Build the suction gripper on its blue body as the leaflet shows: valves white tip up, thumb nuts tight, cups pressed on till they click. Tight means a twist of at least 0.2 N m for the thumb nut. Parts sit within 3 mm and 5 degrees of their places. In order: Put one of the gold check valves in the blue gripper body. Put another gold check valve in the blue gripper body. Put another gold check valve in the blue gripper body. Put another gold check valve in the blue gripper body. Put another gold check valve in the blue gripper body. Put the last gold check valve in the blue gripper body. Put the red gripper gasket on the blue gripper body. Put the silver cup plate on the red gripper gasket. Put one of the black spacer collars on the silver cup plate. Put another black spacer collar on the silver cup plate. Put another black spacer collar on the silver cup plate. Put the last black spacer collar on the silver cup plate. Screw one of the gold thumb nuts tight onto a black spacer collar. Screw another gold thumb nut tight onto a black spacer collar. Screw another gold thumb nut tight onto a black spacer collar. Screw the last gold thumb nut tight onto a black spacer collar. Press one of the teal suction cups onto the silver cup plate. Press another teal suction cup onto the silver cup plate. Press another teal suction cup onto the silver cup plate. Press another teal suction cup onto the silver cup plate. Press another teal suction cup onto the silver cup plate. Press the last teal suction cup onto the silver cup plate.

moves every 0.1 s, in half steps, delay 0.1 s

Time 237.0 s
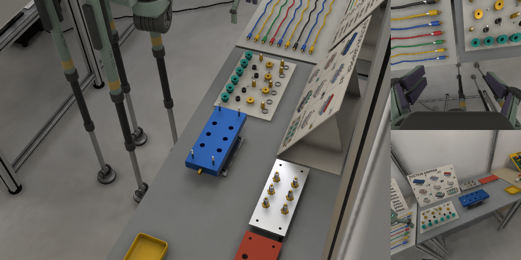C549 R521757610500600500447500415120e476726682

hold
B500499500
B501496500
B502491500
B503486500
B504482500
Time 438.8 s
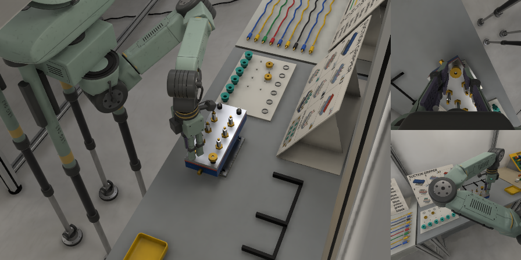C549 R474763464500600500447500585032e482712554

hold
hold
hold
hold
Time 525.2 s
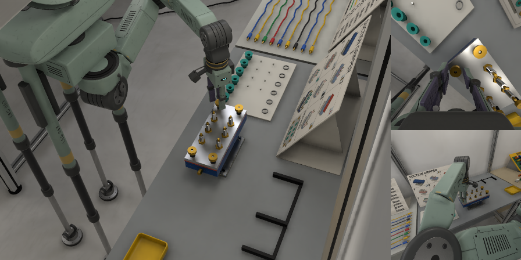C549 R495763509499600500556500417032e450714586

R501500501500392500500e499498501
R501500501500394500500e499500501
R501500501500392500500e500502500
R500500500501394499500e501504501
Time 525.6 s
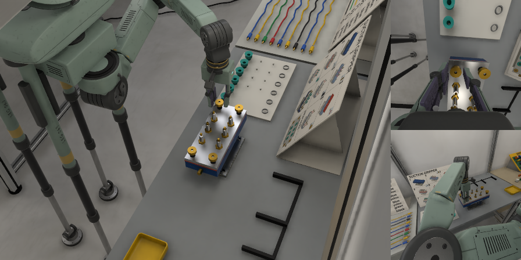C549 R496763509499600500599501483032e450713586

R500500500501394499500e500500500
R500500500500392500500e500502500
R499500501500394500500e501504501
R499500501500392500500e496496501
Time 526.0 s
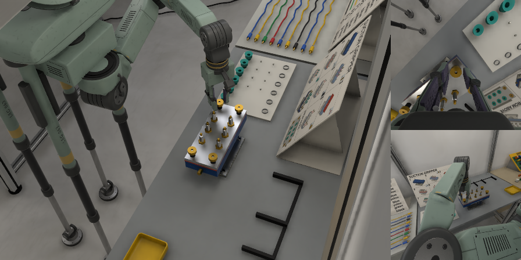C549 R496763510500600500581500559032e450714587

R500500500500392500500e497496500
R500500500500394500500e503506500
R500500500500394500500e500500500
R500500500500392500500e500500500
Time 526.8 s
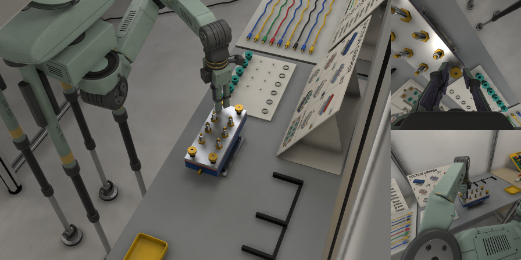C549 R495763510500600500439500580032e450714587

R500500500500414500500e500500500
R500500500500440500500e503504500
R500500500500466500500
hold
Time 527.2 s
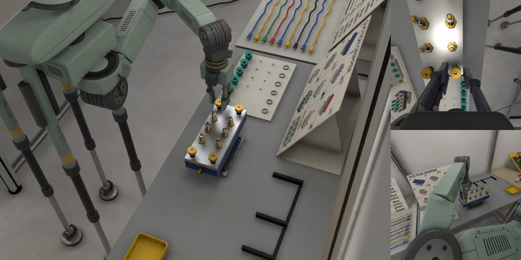C549 R495763510500600500409500542032e449713587

hold
R500500500500500500477
hold
hold
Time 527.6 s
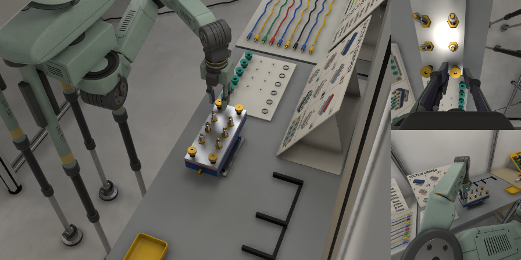C549 R495763510500600500409500542029e449713587

hold
hold
hold
hold
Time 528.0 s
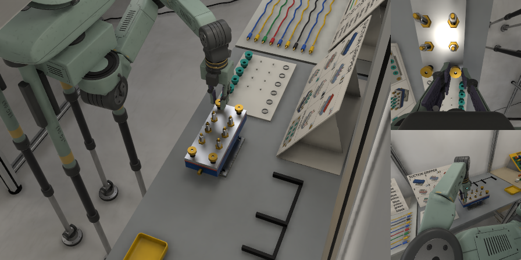C549 R495763510500600500409500542023e449713587

hold
hold
hold
R500500500500526500500
R500500500500554500500
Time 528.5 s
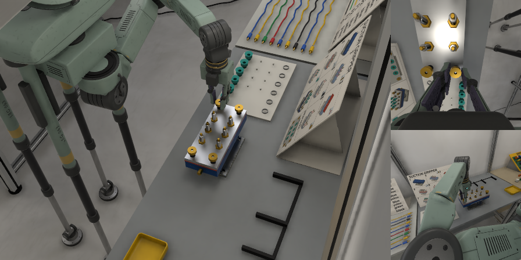C549 R495763510500600500413500549023e450714587

R500500500499578501500
R500500500499596501500
R500500500500604500500e517528501
R500500500500604500500e501500499
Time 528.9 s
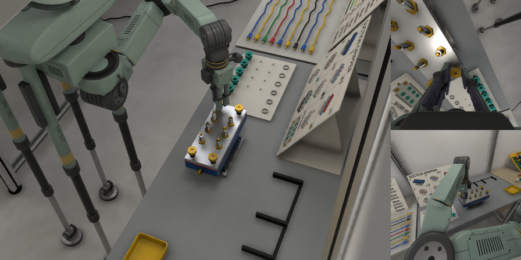C549 R495763510500600500461500592023e454722588

R500500500500606500500e501500499
R501500499500604500500e500498500
R500500497500604500500e501498499
R500500497500606500500e501500499
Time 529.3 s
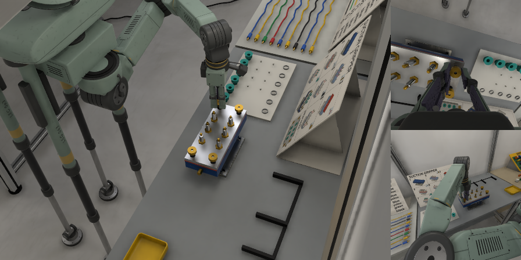C549 R495763510500600500538500592023e454722588

R500500497500604500500e500498500
R500500497500604500500e503504500
R500500497500606500500e500498500
R500500497499604501500e501500499
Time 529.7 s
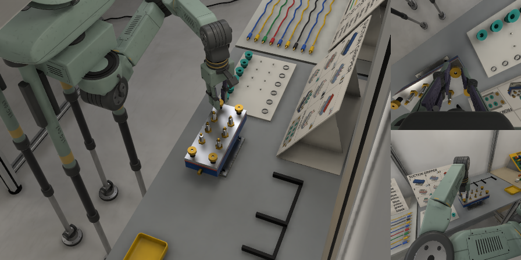C549 R496763510500600500592500538023e454722587

R499500496499604501500e501498499
R499500496500608500500e500498500
R497500497500608500500e503504500
R499500499499606501500e499500501
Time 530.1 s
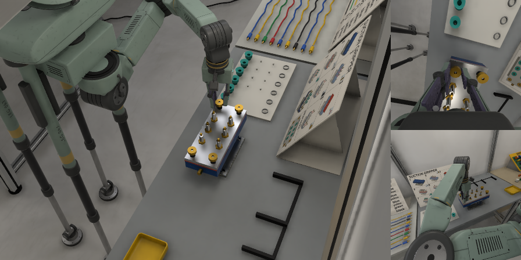C549 R496763509500600500592500462023e455722587

R499500499499604501500e500500500
R500500500500608500500e501500499
R500500500500608500500e500500500
R501500499500608500500e504504499
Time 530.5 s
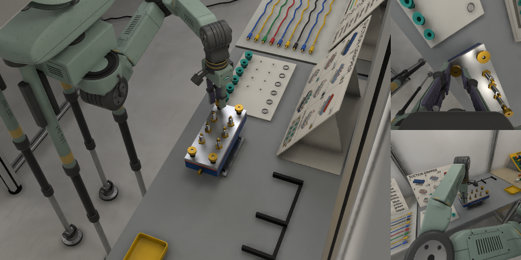C549 R495763509500600500539500408024e454722587

R499500499500608500500e500500500
R499500499500608500500e500502503
R499500499500608500500e501500499
R500500497499602501500e508518503
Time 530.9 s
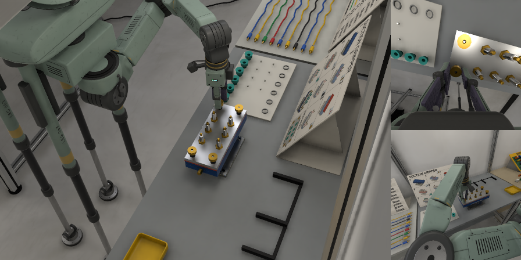C549 R495763510500600500462500407024e455722587

R499500499499586501500
R499500499500562500500
R499500499500534500500
hold
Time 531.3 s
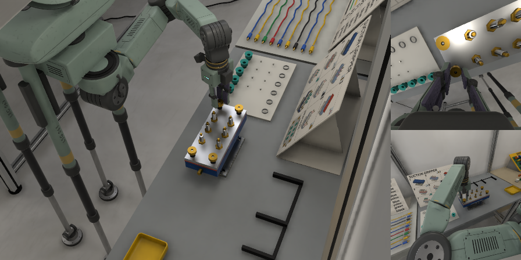C549 R495763510500600501425500434023e457727587

hold
R500500497497502500515
R500500497497502500512
R500500497500500500500
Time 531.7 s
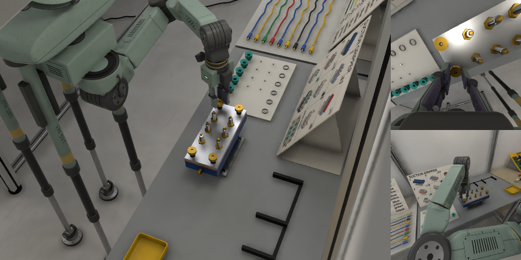C549 R495763510500600500423500436028e457728587

hold
hold
hold
hold
R500484500500500500504
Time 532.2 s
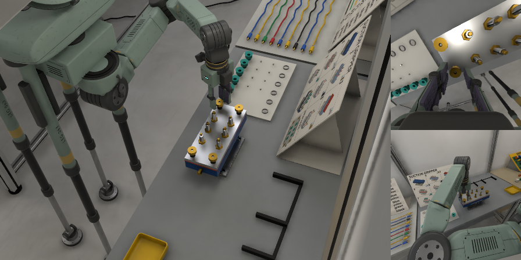C549 R495763509500600500424500436035e458728587

R501468507500498500500
R513470535500486500500e475486512
R524484565500472500500e444472524
R533504589500460500500e427470529
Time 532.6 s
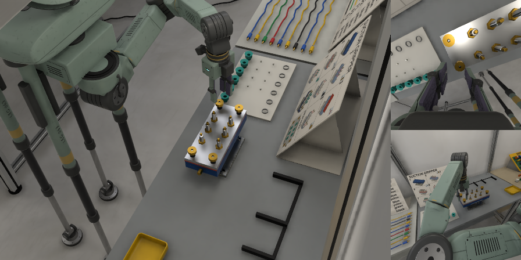C549 R498757516500600500431500428039e452724589

R535518601500454500500e432492530
R538526604500452500500e445512529
R537528602500452500500
R537528602501452499500
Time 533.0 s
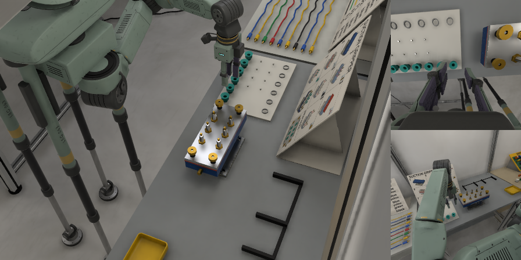C549 R506762538499600499460499409039e440724595

R538528604501452499500
R539528605501452499500
R537528602501454499500
R537528599501454499500
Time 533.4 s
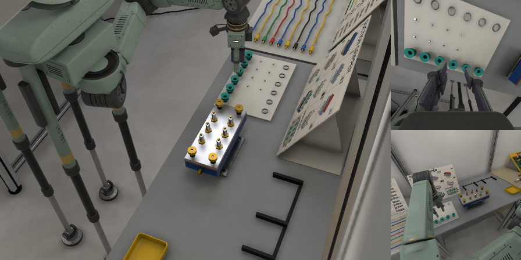C549 R514768561499600499494499400039e434728598

R537528599503454500500e496502501
R535526595503456500500
R532522582501462499500
R525522566501472499500
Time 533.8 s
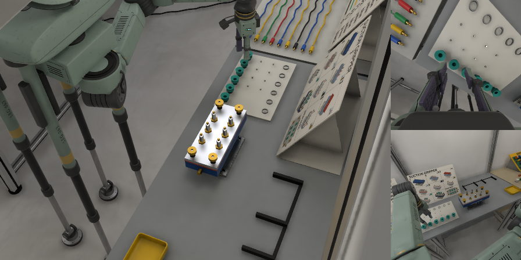C549 R521774581499600499526499403039e434729598

R520522549501482499500
R513520526501490499500
R507518510
R503512503
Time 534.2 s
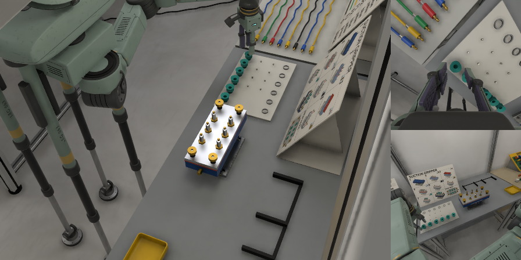C549 R524778588499600499535500406039e436732598

hold
R500502500
hold
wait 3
R500508500
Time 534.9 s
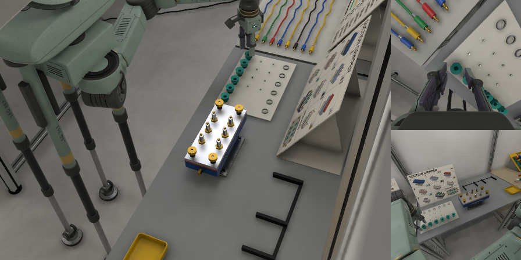C549 R524779588500600500535500406039e436732599

R500516497
R500522497
R499524499
R500520500
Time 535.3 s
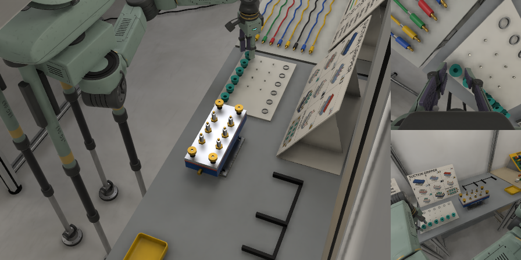C549 R524783588500600500535500406039e435734599

R500514500
hold
hold
R500500500500500500480
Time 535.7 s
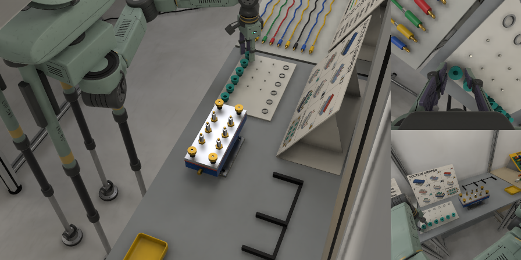C549 R524785588500600500534500406039e435735599

hold
hold
hold
hold
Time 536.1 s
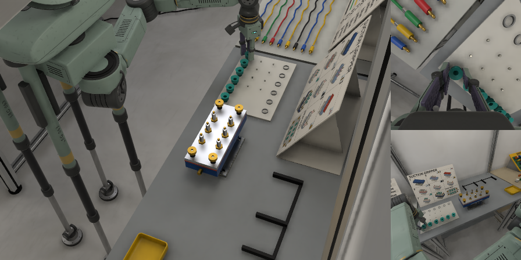C549 R524785588500600500534500406027e435735599

hold
hold
hold
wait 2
R500484500
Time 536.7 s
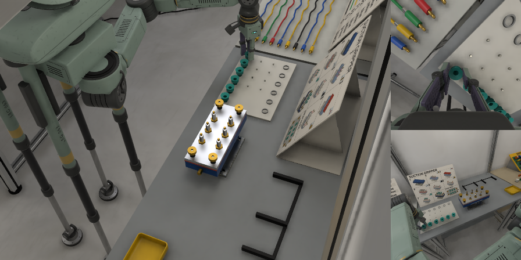C549 R524785588500600500534500406027e435735599

R500466497
R496448484
R492442464
R483448434
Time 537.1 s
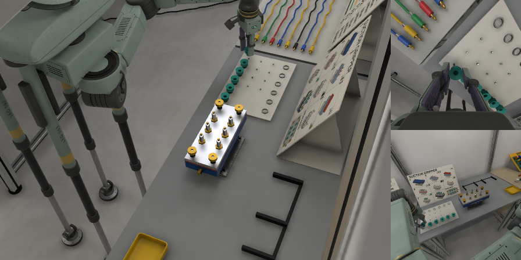C549 R523775584500600500534500406027e435730598

R477462410
R475472401
R473472400
R473470397
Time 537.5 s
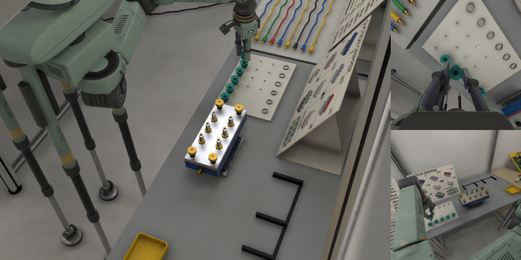C549 R518768564500600501534500406027e436725597

R473470397
R475472398
R475472401
R475470398e527464476
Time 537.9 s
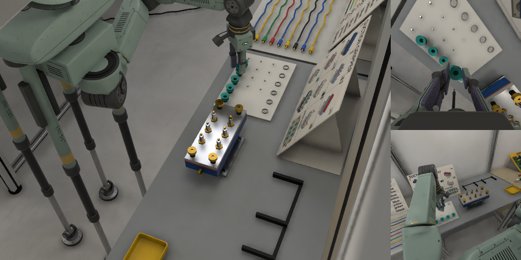C549 R512761542500600500534500406027e440719593

R473472400e527460473
R475472398e538470471
R475472398e557494470
R475474398e558496466
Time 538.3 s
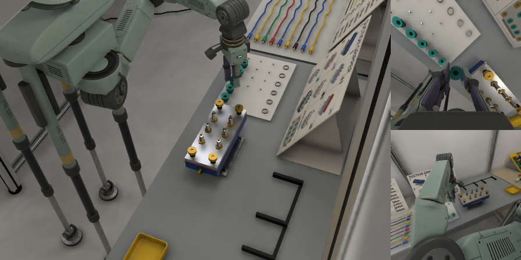C549 R506755520500600500534500406027e449713587

R475476398e564498460
R473480397e569498453
R475484396e565492446
R473490397e569500439
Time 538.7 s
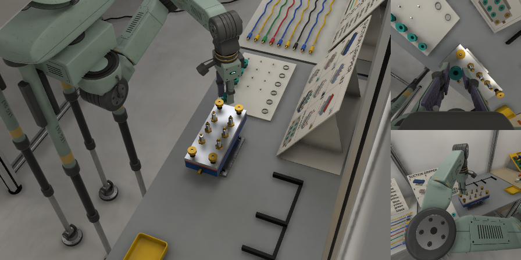C549 R501751498500600500535501406027e463711577

R473490400e565498435
R476492406
R480494418
R483500434
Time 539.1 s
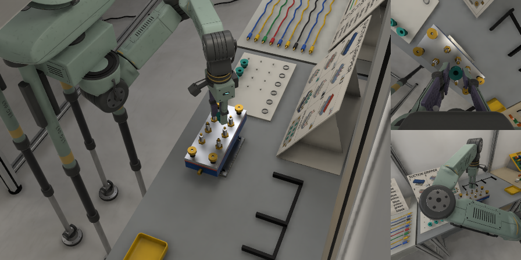C549 R495749477500600500535500406027e474709563

R488508451
R493514471
R498516489
R500512497
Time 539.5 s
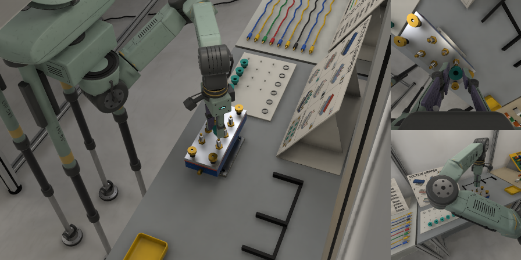C549 R493751470500600500535500406027e477708558

R500506500
R500502500
hold
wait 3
R500504500
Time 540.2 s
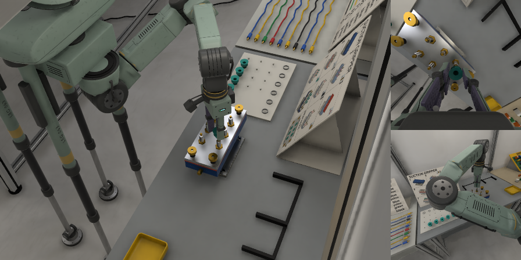C549 R493752470500600500534500406027e477708558

R499510501
R499512501
R501510501
R501508501
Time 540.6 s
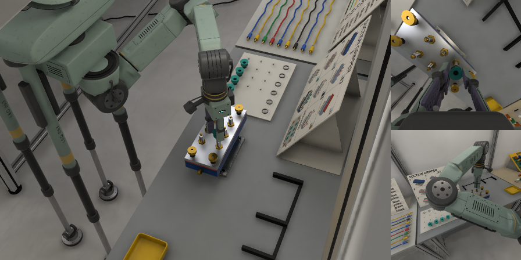C549 R493754470500600500535500406027e478709558

R500508500
hold
hold
hold
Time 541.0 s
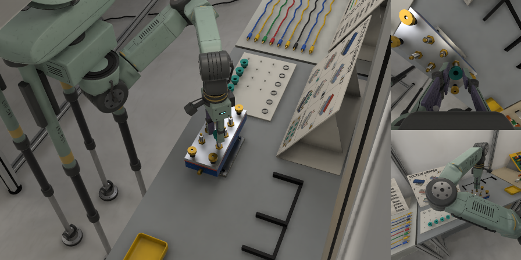C549 R493755470500600500535500406027e478710558

R500506500
R500510500
R500512500
R500512500
R500514500
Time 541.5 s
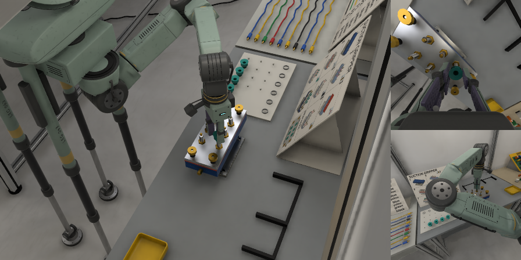C549 R494757470500600500535500406027e478710558

hold
hold
R500508500
R499502501
R499500501
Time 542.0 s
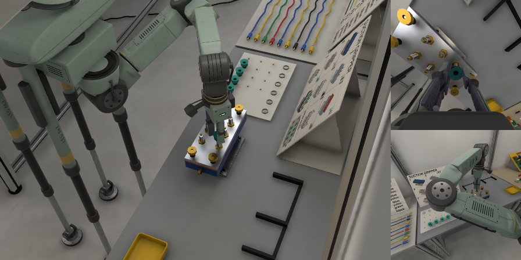C549 R494757470500600500535500406027e478710558

R499498501
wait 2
R500498500500500500514
R499498501500500500512
hold
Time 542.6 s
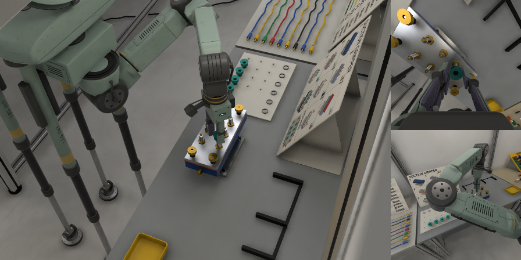C549 R493756471500600500535500406033e478710559

R500500500
hold
hold
hold
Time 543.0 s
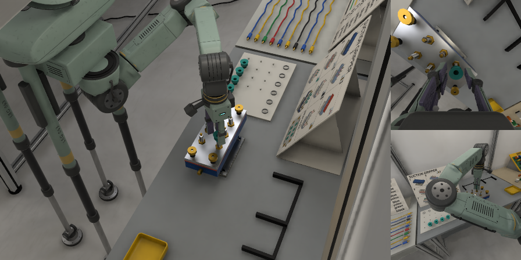C549 R493756471500600500535500406039e478710559

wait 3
R500484500
R501468504
R506464527e482488516
R513472553e471498537
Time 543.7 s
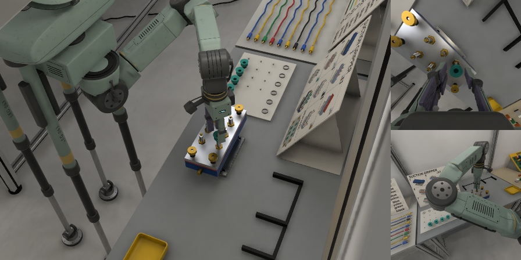C549 R494752471500600500534500406039e476708560

R518492579e466518555
R523512596e462534568
R525522602e459542570
R524524600e456542565
